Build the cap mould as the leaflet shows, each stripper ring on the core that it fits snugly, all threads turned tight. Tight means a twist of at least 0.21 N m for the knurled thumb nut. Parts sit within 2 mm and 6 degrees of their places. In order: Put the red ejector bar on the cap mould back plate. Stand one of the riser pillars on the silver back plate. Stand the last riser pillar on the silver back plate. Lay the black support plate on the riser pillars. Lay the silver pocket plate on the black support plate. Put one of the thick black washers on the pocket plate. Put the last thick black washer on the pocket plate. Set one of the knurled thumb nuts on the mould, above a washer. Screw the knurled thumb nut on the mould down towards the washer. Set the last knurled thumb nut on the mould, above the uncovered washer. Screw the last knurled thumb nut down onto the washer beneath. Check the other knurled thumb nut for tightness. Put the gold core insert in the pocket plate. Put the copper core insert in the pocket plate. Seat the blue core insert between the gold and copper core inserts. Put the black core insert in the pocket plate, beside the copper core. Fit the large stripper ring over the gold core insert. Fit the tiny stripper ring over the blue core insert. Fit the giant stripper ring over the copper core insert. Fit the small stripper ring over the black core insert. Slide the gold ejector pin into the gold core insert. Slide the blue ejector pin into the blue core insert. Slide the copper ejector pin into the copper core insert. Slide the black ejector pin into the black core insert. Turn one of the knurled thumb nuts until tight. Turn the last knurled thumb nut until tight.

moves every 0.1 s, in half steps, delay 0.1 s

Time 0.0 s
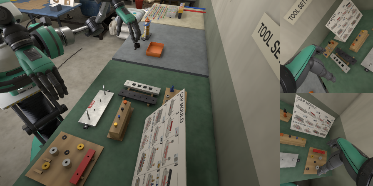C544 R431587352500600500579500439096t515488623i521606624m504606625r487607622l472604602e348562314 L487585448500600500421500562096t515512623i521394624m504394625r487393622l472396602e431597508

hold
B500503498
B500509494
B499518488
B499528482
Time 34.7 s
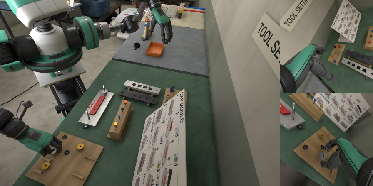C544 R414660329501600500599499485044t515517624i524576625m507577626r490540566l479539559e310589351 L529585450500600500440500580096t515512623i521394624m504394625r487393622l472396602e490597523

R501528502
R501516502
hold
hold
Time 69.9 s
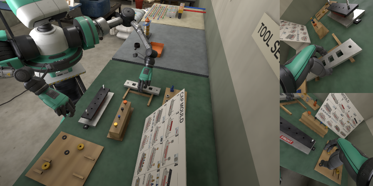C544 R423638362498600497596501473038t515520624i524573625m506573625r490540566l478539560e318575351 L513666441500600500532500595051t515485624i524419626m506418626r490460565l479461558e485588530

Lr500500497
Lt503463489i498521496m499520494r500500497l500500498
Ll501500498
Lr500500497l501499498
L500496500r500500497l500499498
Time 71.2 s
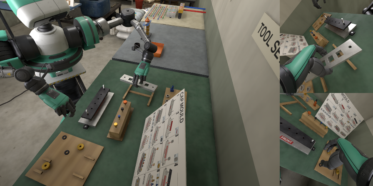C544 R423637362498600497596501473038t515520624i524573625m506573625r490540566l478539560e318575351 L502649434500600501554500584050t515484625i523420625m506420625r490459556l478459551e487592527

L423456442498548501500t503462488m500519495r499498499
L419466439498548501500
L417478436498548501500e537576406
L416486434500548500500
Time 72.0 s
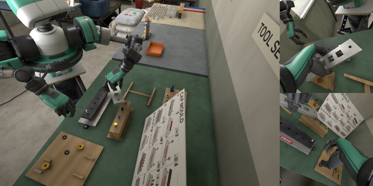C544 R424638362498600497596501473038t515520624i524573625m506573625r490540566l478539560e318575351 L468641408500600500597500524050t515484625i523420625m507419626r490457556l478459551e499620485

L420470468500554500500
L427478473498550501500e484502408
L442498482499542503500e483504433
L459514489501530502500e483510457
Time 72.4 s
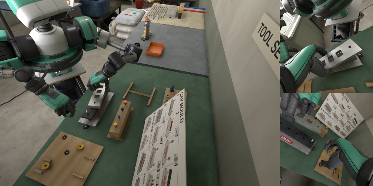C544 R423638362498600497596501473038t515520624i524573625m506573625r490540566l478539560e318575351 L452638400500600500599500484050t515484625i523420625m507419626r490457556l478459551e495622465

L479520494500514500500e490510480
L493514499e496508497
L498506501500500500500e499504503
L498498501e501500502
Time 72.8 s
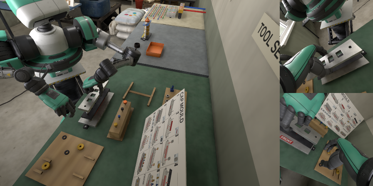C544 R423638362498600497596501473038t515520624i524573625m506573625r490540566l478539560e318575351 L448643399500600501597501474050t515484625i523420625m507419626r490457556l478459551e494624462

Le500498500
hold
hold
hold
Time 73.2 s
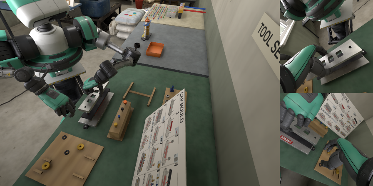C544 R423638362498600497596501473038t515520624i524573625m506573625r490540566l478539560e318575351 L448644399500600500597501474050t515484625i523420625m507419626r490457556l478459551e494624462

hold
hold
hold
L499490503
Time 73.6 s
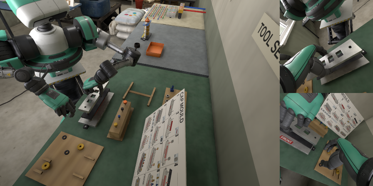C544 R423638362498600497596501473038t515520624i524573625m506573625r490540566l478539560e318575351 L448644399500600501597501474050t515484625i523420625m507419626r490457556l478459551e494624462

L497490504
hold
hold
hold
hold
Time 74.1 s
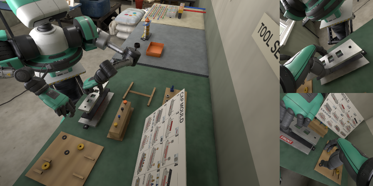C544 R423638362498600497596501473038t515520624i524573625m506573625r490540566l478539560e318575351 L448644399500600501597501474050t515484625i523420625m507419626r490457556l478459551e494624463

hold
hold
L499492503
L499494503499500498500
hold
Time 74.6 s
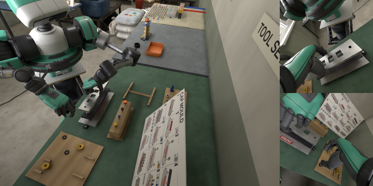C544 R423638362498600497596501473038t515520624i524573625m506573625r490540566l478539560e318575351 L448644399500600500597500474050t515484625i523420625m507419626r490457556l478459551e494624463

L498494501501500497500
hold
hold
hold
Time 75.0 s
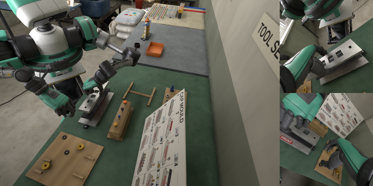C544 R423638362498600497596501473038t515520624i524573625m506573625r490540566l478539560e318575351 L448645399501600501597499474050t515484625i523420625m507419626r490457556l478459551e494624463

hold
hold
L500496500
L500500500497500499500
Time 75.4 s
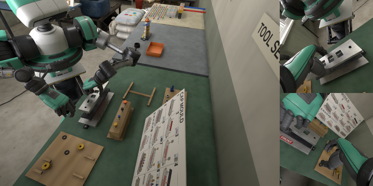C544 R423638362498600497596501473038t515520624i524573625m506573625r490540566l478539560e318575351 L448645399501600501597499474050t515484625i523420625m507419626r490457556l478459551e494624463

L498504501
L499502503
hold
L498492501
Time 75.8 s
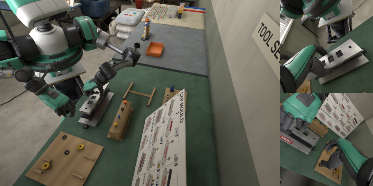C544 R423638362498600497596501473038t515520624i524573625m506573625r490540566l478539560e318575351 L449647399502600500597498474050t515484625i523420625m507419626r490457556l478459551e494625464

hold
hold
hold
L496498502502500499500
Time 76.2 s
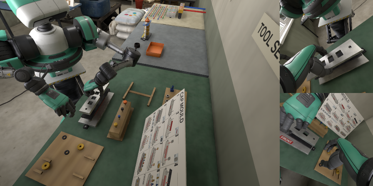C544 R423638362498600497596501473038t515520624i524573625m506573625r490540566l478539560e318575351 L448648399502600500597498474050t515484625i523420625m507419626r490457556l478459551e493625463

L496508502
L496510502503500501500
L496508502
L496504502
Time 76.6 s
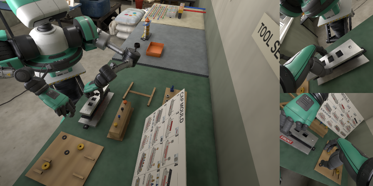C544 R423638362498600497596501473038t515520624i524573625m506573625r490540566l478539560e318575351 L448651399501600502597499475050t515484625i523420625m507419626r490457556l478459551e493626464

L496502502
Lt505462488i499519497m499519494
L498500501
hold
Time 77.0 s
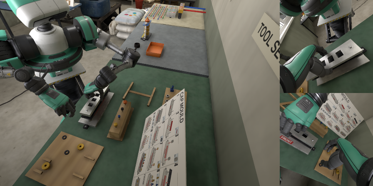C544 R423638362498600497596501473038t515520624i524573625m506573625r490540566l478539560e318575351 L448651399501600501597499474050t515485625i524420625m506420625r490457556l478459551e493627464

hold
L497500504
hold
L498500501
L502500499
L498500501
L496500502
L499500503
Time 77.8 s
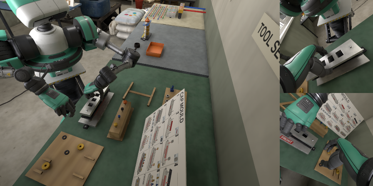C544 R423638362498600497596501473038t515520624i524573625m506573625r490540566l478539560e318575351 L448651399501600501597499474050t515485625i524421625m506420625r490457556l478459551e493627463

L502500504
L500500504
L497500504
L499500503
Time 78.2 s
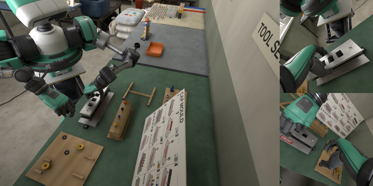C544 R423638362498600497596501473038t515520624i524573625m506573625r490540566l478539560e318575351 L448651399501600501597499474050t515485624i524420625m506420625r490457556l478459551e493627464

L501500502
hold
L498500501
hold
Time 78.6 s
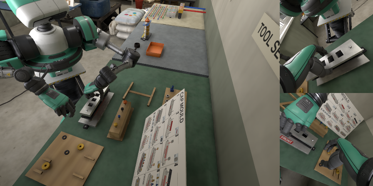C544 R423638362498600497596501473038t515520624i524573625m506573625r490540566l478539560e318575351 L448651399501600501597499474050t515485624i524420625m506420625r490457556l478459551e493627464

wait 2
L501500502
L503500501500498500500
L499500503500500500500
L495500504500502500500
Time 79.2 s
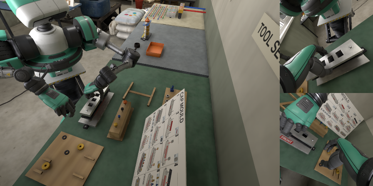C544 R423638362498600497596501473038t515520624i524573625m506573625r490540566l478539560e318575351 L448651399501600501597499475050t515485624i524420625m506420625r490457556l478459551e493627464

L499500503
L502500504
L498500501
L496500500500498500500
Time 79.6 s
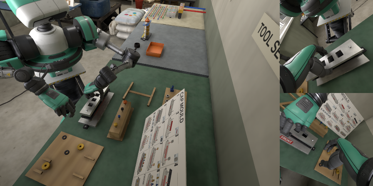C544 R423638362498600497596501473038t515520624i524573625m506573625r490540566l478539560e318575351 L448652399501600502597499474050t515485624i524421625m506420625r490457556l478459551e493627463

L499500498
L502500499500502500500
L498500501
L496500502500498500500
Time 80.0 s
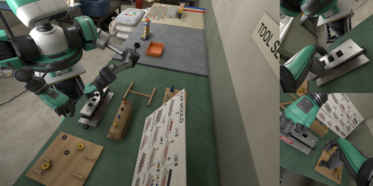C544 R423638362498600497596501473038t515520624i524573625m506573625r490540566l478539560e318575351 L448652399502600502596499473050t516485624i524420625m506420625r490457556l478459551e493627463

hold
L499500503m499517496
hold
hold
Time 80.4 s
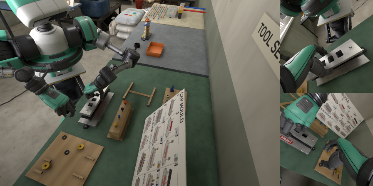C544 R423638362498600497596501473038t515520624i524573625m506573625r490540566l478539560e318575351 L448652399501600502597499474050t515485624i524420625m506420625r490457556l478459551e493627464

hold
L496500502500502500500
hold
L498500501500498500500
L502500499500496500500
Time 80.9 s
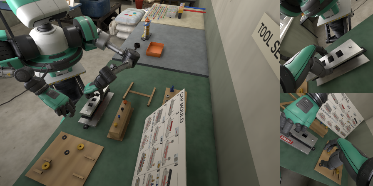C544 R423638362498600497596501473038t515520624i524573625m506573625r490540566l478539560e318575351 L448651399501600502597499474050t515485624i524420625m506420625r490457556l478459551e493627463

L497500499500496500500
L496500500
L498492501498502501500
L502488504498504501500
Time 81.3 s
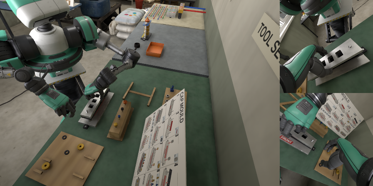C544 R424638362498600497596501473038t515520624i524573625m506573625r490540566l478539560e318575351 L448653399501600502597499475050t515485624i524420626m506420626r490457556l478459551e493627464

L498488505
L495488504499496498500
L496488502
L500488500498502501500e504492498
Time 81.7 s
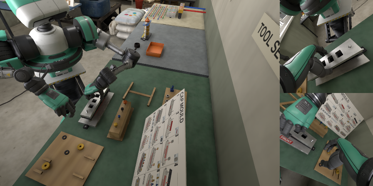C544 R424638362498600497596501473038t515520624i524573625m506573625r490540566l478539560e318575351 L448653399502600502597499475050t514485624i524420626m506420626r490457556l478459551e493627464

Le504492498
L498488501
L496488502
hold
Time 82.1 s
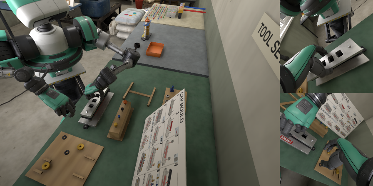C544 R423638362498600497596501473038t515520624i524573625m506573625r490540566l478539560e318575351 L448653399501600501597499474050t515485624i524420626m506420626r490457556l478459551e493627464

hold
L500490500498496501500
L501490502496496502500
L497490504496500502500
L495490504498506501500
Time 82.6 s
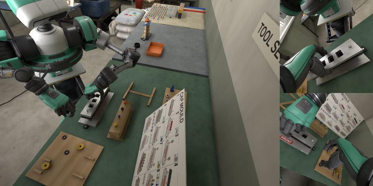C544 R423638362498600497596501473038t515520624i524573625m506573625r490540566l478539560e318575351 L448653399500600500597499475050t515485624i524420626m506420626r490457556l478459551e493627465

L497490504
L501490502
L498490501500496500500
L494490501500492500500
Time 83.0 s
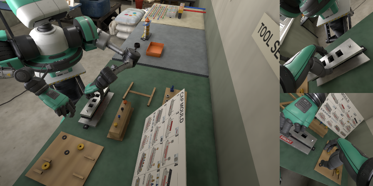C544 R423638362498600497596501473038t515520624i524573625m506573625r490540566l478539560e318575351 L448653399500600499597500474050t516485624i524420626m506420626r490457556l478459551e493627465

L497492499500498500500
L500492500500506500500
L498490501500504500500
L495490503500498500500
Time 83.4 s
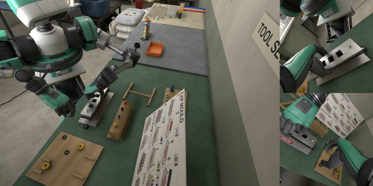C544 R423638362498600497596501473038t515520624i524573625m506573625r490540566l478539560e318575351 L448653399500600500596500473050t516485625i524420626m506420626r490457556l478459551e493627465

hold
L499490503
hold
hold
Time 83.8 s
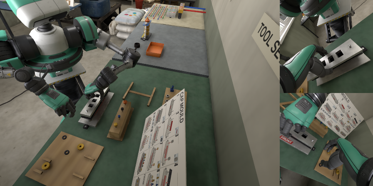C544 R423638362498600497596501473038t515520624i524573625m506573625r490540566l478539560e318575351 L448653399500600500597500474050t515485624i524420626m506420626r490457556l478459551e493627465

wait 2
L498498501
L498504501
L498506501
L498502501
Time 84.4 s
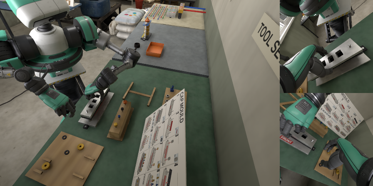C544 R423638362498600497596501473038t515520624i524573625m506573625r490540566l478539560e318575351 L448654399500600500597500474050t515485624i524420626m506420626r490457556l478459551e493628465

hold
hold
L499502503t502470493i498514498m500514497
Lt501490499i499505500m500505499
Lt500501500i500499500m500499500
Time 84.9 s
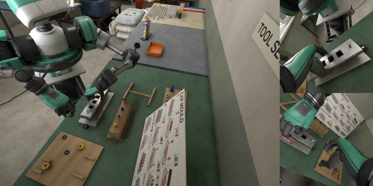C544 R423638362498600497596501473038t515520624i524573625m506573625r490540566l478539560e318575351 L448655399500600499597500474050t515485624i524420626m506420626r490457556l478459551e493628466

L498500501i501498500
Lt500501500i501498500m500498500
Lt500501500i500497500m500497500
Lt500505500i500495500m500494500r500501501l500501501
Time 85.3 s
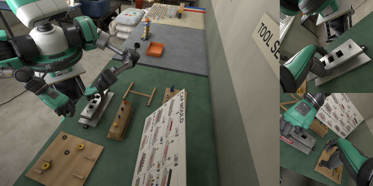C544 R423638362498600497596501473038t515520624i524573625m506573625r490540566l478539560e318575351 L448655399500600500597500474056t515488625i524418626m506418626r490457556l478459551e493628465

Lt500508500i500494500r500501502l501502503
Lt500505500i500498500m500498500r500502506l501502505
Lt500501500i499501500r500501504
Lt500498500r500503504
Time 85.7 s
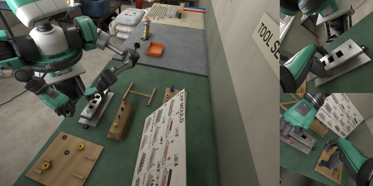C544 R423638362498600497596501473038t515520624i524573625m506573625r490540566l478539560e318575351 L448656399500600500597500474066t515494625i524414626m506413626r490459560l479461555e493628465

Lr500501505l500500502
Lt500498500
Ll500500502
L500496500
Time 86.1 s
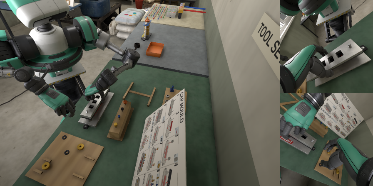C544 R423638362498600497596501473038t515520624i524573625m506573625r490540566l478539560e318575351 L448656399500600500597500474063t515492625i523415626m506414626r490460565l478461557e493628465

L501476502r500500501l500500502
L504450503
L512426505500496500500l501500501
L525414515500490500500e517462507
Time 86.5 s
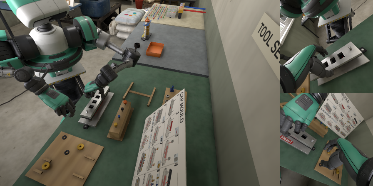C544 R423638362498600497596501473038t515520624i524573625m506573625r490540566l478539560e318575351 L449646400500600499597500475063t515492625i523415626m506414626r490460566l478461559e494625464

L550428529500482500500e523462538
L571450541500474500500e525470566
Re501496502 L585472547502470499500
L594488547502468499500
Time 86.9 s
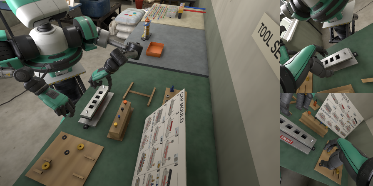C544 R423638362498600497596501473038t515520624i524573625m506573625r490540566l478539560e318575351 L463634408501600499600499493063t515492625i523415626m506414626r490460566l479461559e499618477

L599496543503466501500
L599498538503466501500
L599498534500466500500
L599500534499466498500
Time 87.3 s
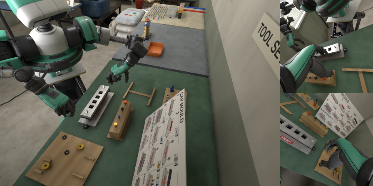C544 R423638362498600497596501473038t515520624i524573625m506573625r490540566l478539560e318574351 L484633417500600500598500519063t515492625i523415626m506414626r490460566l479461559e499614494

L600500536502464499500
L600502536502462499500
L597508535502458499500e492474546
L588514535502458499500
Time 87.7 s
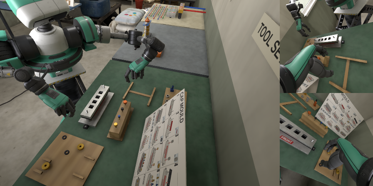C544 R423638362498600497596501473038t515520624i524573625m506573625r490540566l478539560e318574351 L506634425499600501589500546063t515492625i523415626m506414626r490460566l479461559e498609505

L563520529499470498500
L536526518499482498500
L516518505
L504506500502498499500
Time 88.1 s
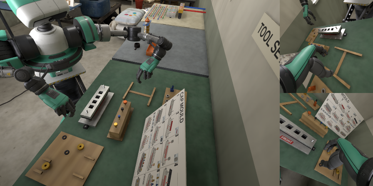C544 R423638362498600497596501473038t515520624i524573625m506573625r490540566l478539560e318574351 L516639429500600500580500560063t515492625i523415626m506414626r490460566l479461559e496607510

hold
hold
hold
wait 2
L499500498
